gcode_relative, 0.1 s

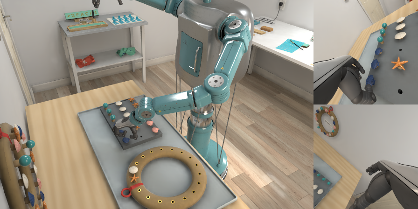R 490 -170 535, 0 -1 -100, 100 0 0, 96, tips 15 -12 123, 21 106 124, 4 106 125. L 589 219 51, 1 -1 -100, -77 64 -2, 23, tips 16 -20 106, 16 -74 108, 6 -44 74. Base. Camera 838 1033 820, -37 -73 -57, -89 45 0

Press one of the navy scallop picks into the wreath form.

T2 G91 G1 X0.1 Y-0.2 Z-5.4 A0.0 B0.0 C0.0 S23.6
